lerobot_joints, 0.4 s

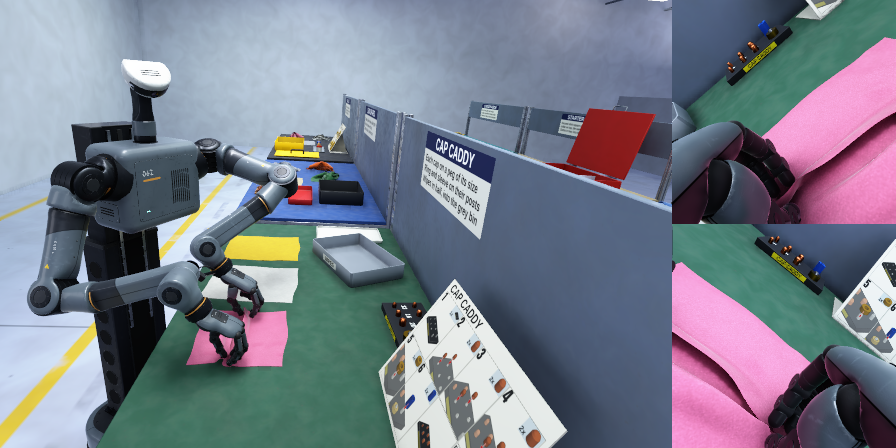R joints 0 26 -16 118 29 -70 -3, 517 -190 17, 2 2 -100, 87 49 3, 6, tips 18 32 122, 24 53 124, 6 57 124, -13 51 121. L joints 79 27 -107 119 43 -95 149, 424 -19 16, 1 1 -100, -87 -50 -2, 16, tips 18 -38 121, 26 -71 124, 6 -71 124, -14 -43 56. Torso joints 667. Base. Camera 1085 -834 665, -40 86 -33, 90 44 6
{"right_j1.pos": 0.4, "right_j2.pos": 26.3, "right_j3.pos": -16.1, "right_j4.pos": 118.0, "right_j5.pos": 29.1, "right_j6.pos": -70.1, "right_j7.pos": -2.6, "right_grip.pos": 6, "right_thumb_x.pos": 17.5, "right_thumb_y.pos": 32.4, "right_thumb_z.pos": 122.3, "right_index_x.pos": 24.0, "right_index_y.pos": 52.9, "right_index_z.pos": 123.6, "right_middle_x.pos": 5.6, "right_middle_y.pos": 56.9, "right_middle_z.pos": 124.0, "right_ring_x.pos": -13.0, "right_ring_y.pos": 51.4, "right_ring_z.pos": 121.0, "left_j1.pos": 79.4, "left_j2.pos": 27.1, "left_j3.pos": -106.9, "left_j4.pos": 118.6, "left_j5.pos": 43.5, "left_j6.pos": -95.3, "left_j7.pos": 148.5, "left_grip.pos": 17, "left_thumb_x.pos": 17.9, "left_thumb_y.pos": -37.9, "left_thumb_z.pos": 121.1, "left_index_x.pos": 25.7, "left_index_y.pos": -70.9, "left_index_z.pos": 123.9, "left_middle_x.pos": 5.6, "left_middle_y.pos": -70.8, "left_middle_z.pos": 123.7, "left_ring_x.pos": -13.6, "left_ring_y.pos": -42.8, "left_ring_z.pos": 56.3, "t1.pos": 667.1, "forward.pos": 0.0, "left.pos": 0.0, "turn_left.pos": 0.0}

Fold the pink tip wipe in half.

{"right_j1.pos": 0.4, "right_j2.pos": 26.4, "right_j3.pos": -16.0, "right_j4.pos": 117.8, "right_j5.pos": 29.2, "right_j6.pos": -70.1, "right_j7.pos": -2.6, "right_grip.pos": 0, "right_thumb_x.pos": 17.5, "right_thumb_y.pos": 36.9, "right_thumb_z.pos": 121.2, "right_index_x.pos": 24.0, "right_index_y.pos": 49.2, "right_index_z.pos": 122.4, "right_middle_x.pos": 5.6, "right_middle_y.pos": 51.1, "right_middle_z.pos": 123.3, "right_ring_x.pos": -12.8, "right_ring_y.pos": 48.1, "right_ring_z.pos": 121.0, "left_j1.pos": 79.3, "left_j2.pos": 27.1, "left_j3.pos": -106.8, "left_j4.pos": 118.5, "left_j5.pos": 43.6, "left_j6.pos": -95.2, "left_j7.pos": 148.4, "left_grip.pos": 14, "left_thumb_x.pos": 17.9, "left_thumb_y.pos": -39.2, "left_thumb_z.pos": 121.2, "left_index_x.pos": 25.7, "left_index_y.pos": -67.7, "left_index_z.pos": 124.3, "left_middle_x.pos": 5.6, "left_middle_y.pos": -69.4, "left_middle_z.pos": 123.6, "left_ring_x.pos": -13.4, "left_ring_y.pos": -42.6, "left_ring_z.pos": 56.4, "t1.pos": 667.0, "forward.pos": 0.1, "left.pos": 0.0, "turn_left.pos": 0.0}
